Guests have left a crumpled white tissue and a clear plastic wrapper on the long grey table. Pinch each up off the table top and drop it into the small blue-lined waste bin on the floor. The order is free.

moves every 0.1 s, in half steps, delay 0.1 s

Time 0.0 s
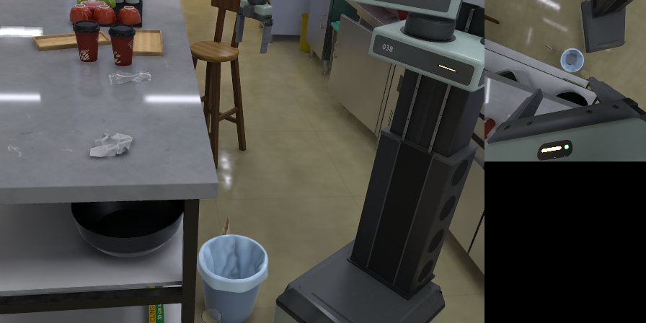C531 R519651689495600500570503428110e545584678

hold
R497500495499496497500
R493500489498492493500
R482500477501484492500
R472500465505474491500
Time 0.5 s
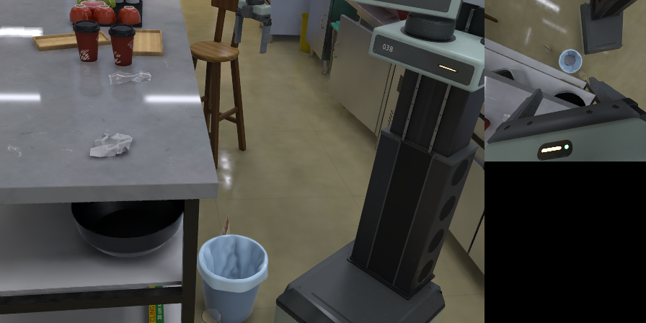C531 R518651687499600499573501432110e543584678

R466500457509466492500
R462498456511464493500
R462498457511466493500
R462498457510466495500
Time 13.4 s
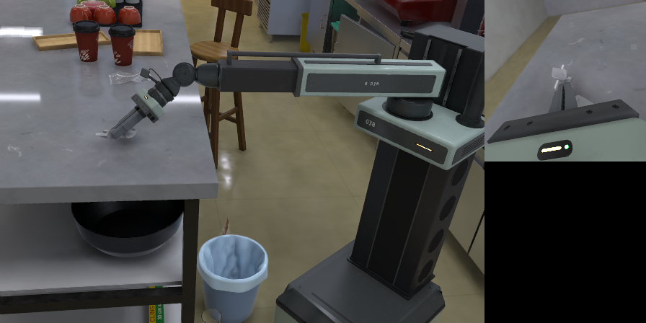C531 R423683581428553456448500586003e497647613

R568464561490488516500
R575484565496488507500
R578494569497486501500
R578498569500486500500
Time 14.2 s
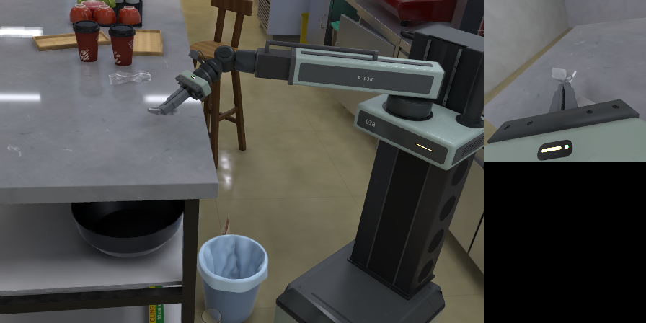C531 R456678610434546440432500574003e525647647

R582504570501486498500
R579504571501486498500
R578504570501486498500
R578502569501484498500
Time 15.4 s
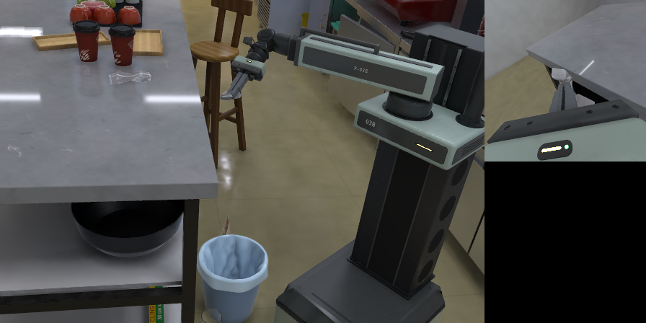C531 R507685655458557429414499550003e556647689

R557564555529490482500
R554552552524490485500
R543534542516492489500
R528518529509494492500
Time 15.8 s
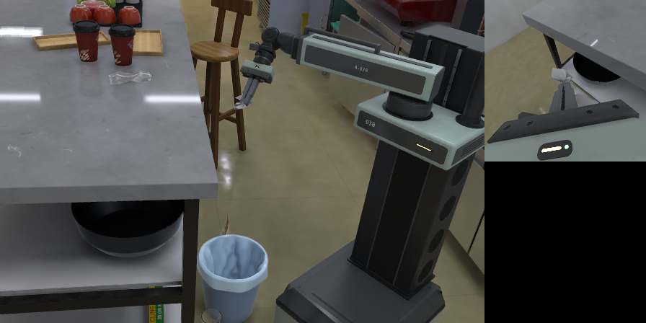C531 R518695666468571437410499545003e560648693

R515508513
hold
R500502500503500499500
hold
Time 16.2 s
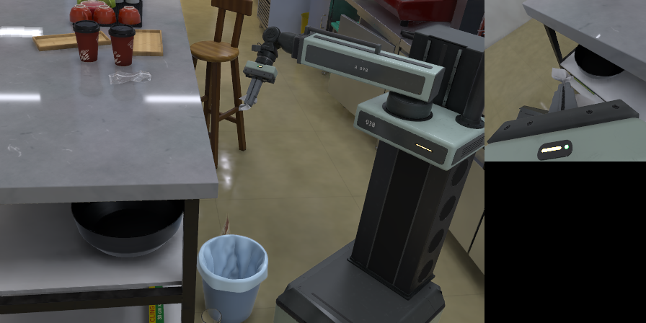C531 R520696667470573438410500543003e560647694

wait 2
R500502500
R500508500e498508499
R500516500e500516500
R500524500e500524500
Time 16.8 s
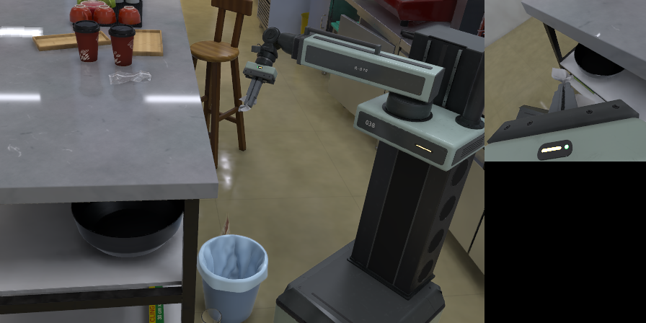C531 R520698667470573439410500543003e560649694

R500528500e500530500
R500534500e500534500
R500542500e498540499
R500548500e499544497
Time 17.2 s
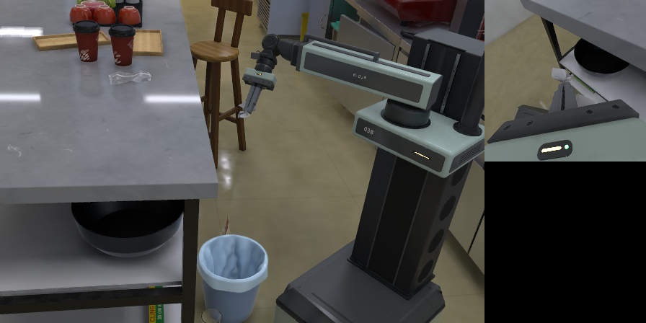C531 R520704667470573439410500543003e560654694

R500552500e497544497
R500554500e497544495
R500552500e497544497
R500550500e498544499
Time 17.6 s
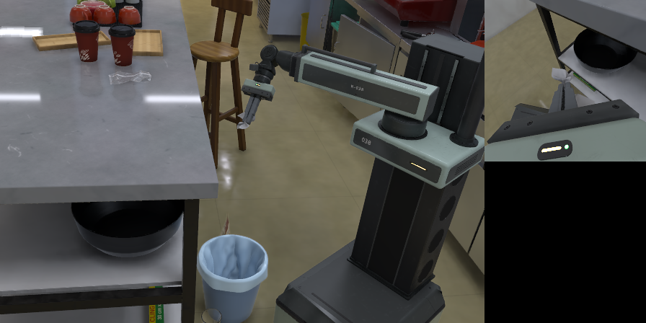C531 R520715667471574440410500543003e560664693

R500550500e498544499
R500548500e498544499
R500550500e498544499
R500552500e498544499
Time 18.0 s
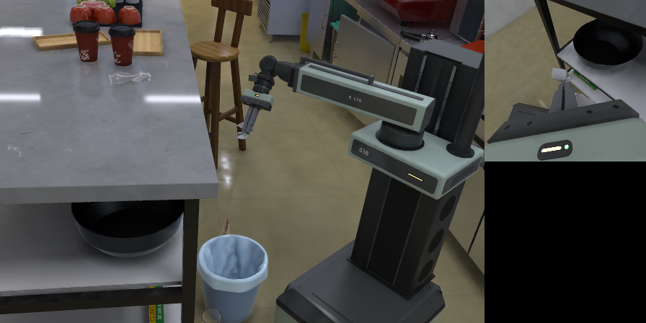C531 R520725667471574440410500543003e560674693

R498550499e498544499
R500550500e498544499
R500550500e500544500
R500550500e498544499
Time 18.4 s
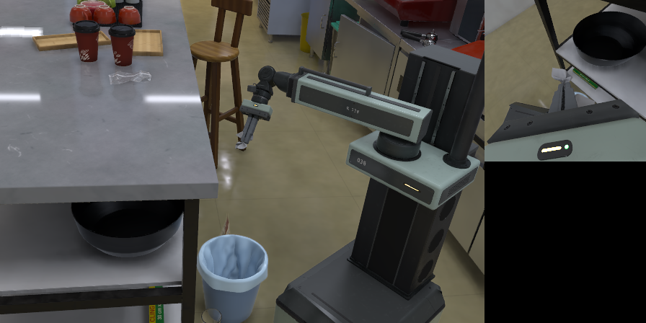C531 R520735667471574440410500543003e560684693

R500548500e500544500
R500548500e500544500
R500550500e498544499
R500552500e499544497
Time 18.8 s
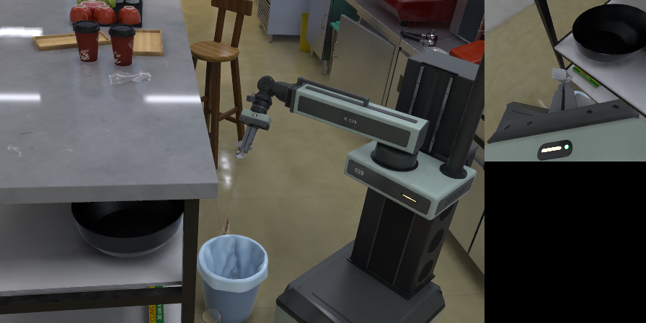C531 R520745667471574440410500543003e560694693

R500552500e499542497
R500548500e500544500
R500548500e499544502
R500550500e500544500
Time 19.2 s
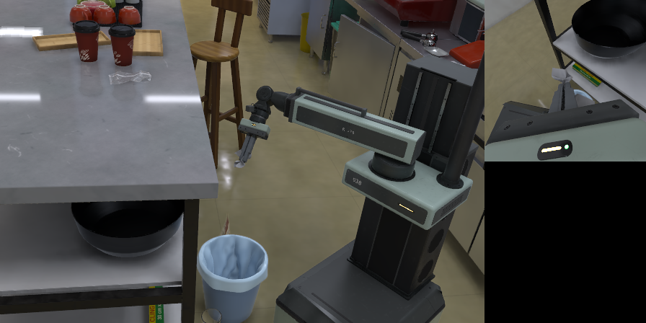C531 R520755667471574440410500543003e560704693

R500550500e498544499
R500552500e498544499
R500550500e498544499
R500548500e500544500
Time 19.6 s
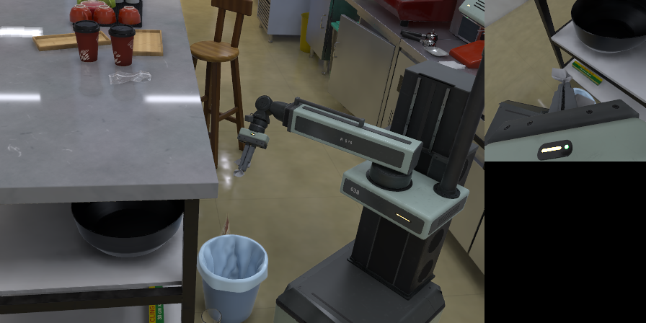C531 R520765667471574440410500543003e560714693

R500550500e500544500
R500550500e498544499
R500550500e500544500
R500550500e500544500
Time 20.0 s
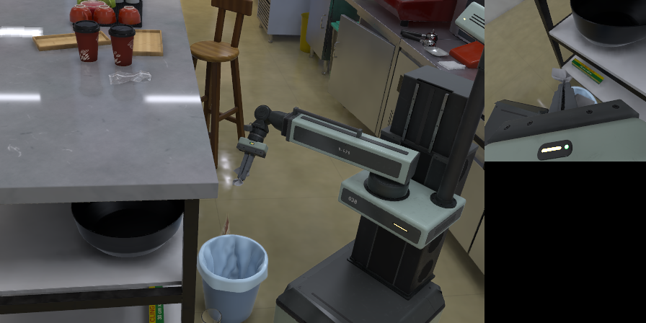C531 R520776667471574440410500543003e560727693

R500550500e500544500
R500550500e500544500
R500548500e500544500
R500546500e499544502
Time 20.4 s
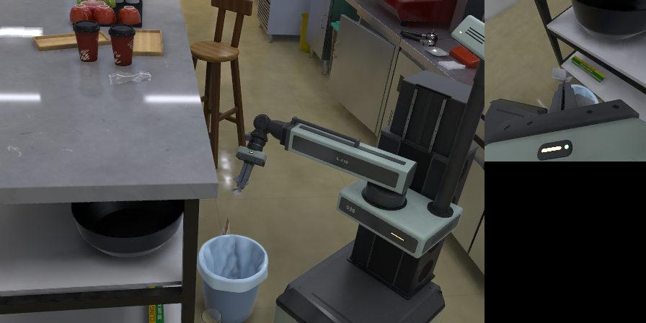C531 R520786667471574440410500543003e560737693

R500544500e501544503
R500538500e501542504
R500530500e501534504
R500520500e499522502
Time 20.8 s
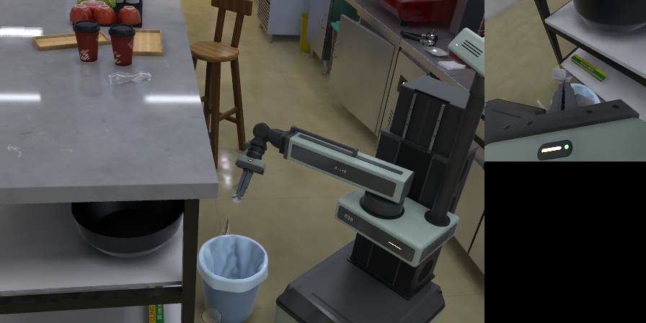C531 R520795667470573439410500543003e560746694

R500512500e499512502
R500506500e500506500
hold
hold
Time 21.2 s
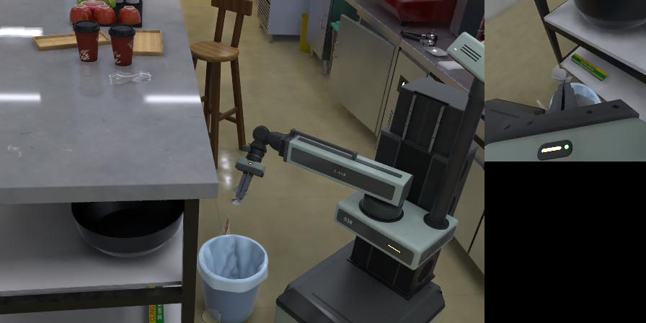C531 R520796667470573439410500543003e560747694

R500500500
R500508500e500508500
R500522500e500522500
R500536500e500536500
R500546500e499542497
R500556500e497544495
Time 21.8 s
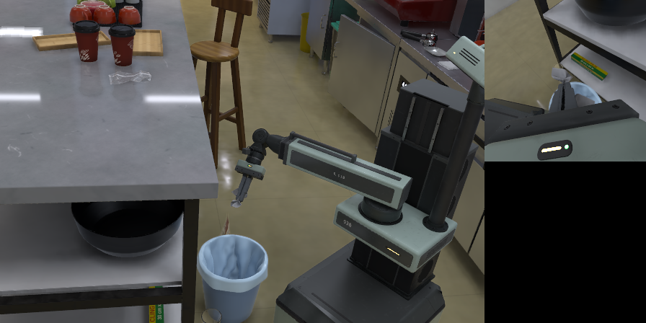C531 R520801667470573439410500543003e560751694

R500554500e497544495
R500552500e499544497
R500552500e498544499
R500552500e498544499
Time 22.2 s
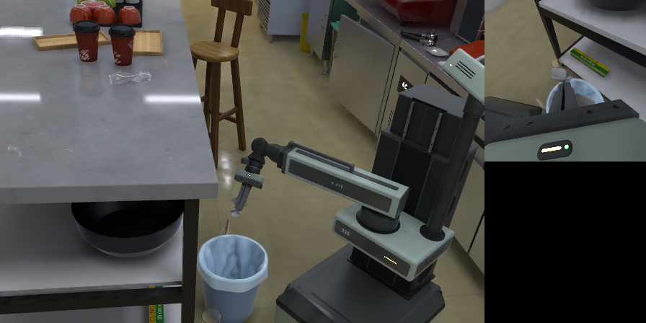C531 R520811667471574440410500543003e560762693

R500550500e500544500
R500550500e500544500
R500548500e499544502
R500546500e499544502
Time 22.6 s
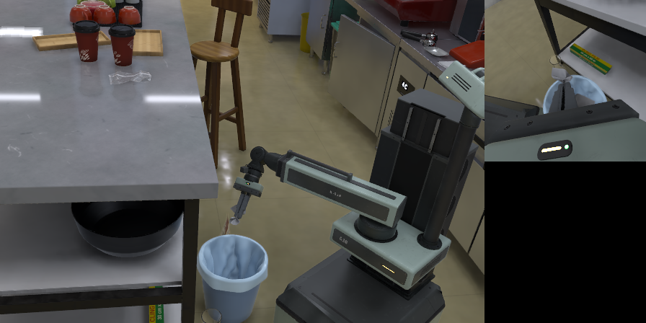C531 R520822667471574440410500543003e560772693

R500540500e501544504
R500528500e503534505
hold
hold
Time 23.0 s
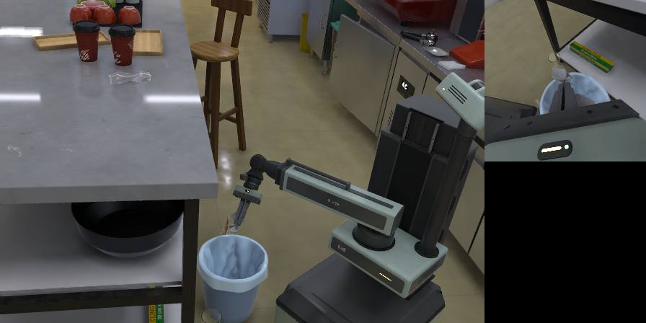C531 R520830667470573438410500543003e560781694

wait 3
R500500500500500500540
R500500500500500500540
R500500500500500500540
R500500500500500500540
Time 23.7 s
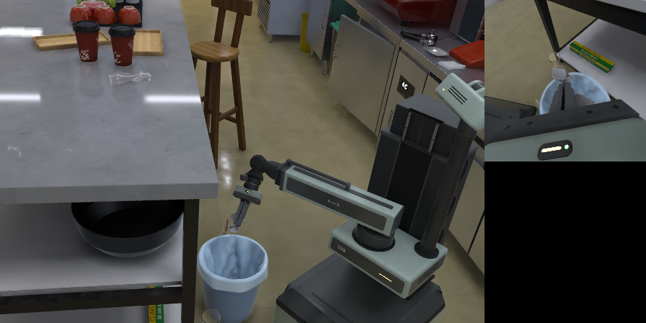C531 R520830667470573439410500543003e560781694

R500500500500500500540
R500500500500500500540
R500500500500500500540
R500500500500500500540
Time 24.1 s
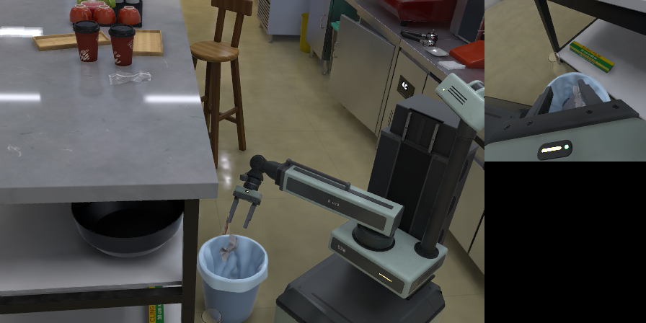C531 R520830667470573439410500543083e560781694

R500500500500500500527
hold
hold
hold
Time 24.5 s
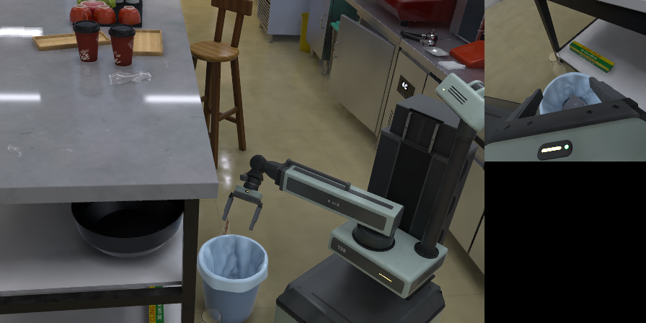C531 R520830667470573439410500543110e560781694

hold
hold
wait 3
R500496500
R500490500
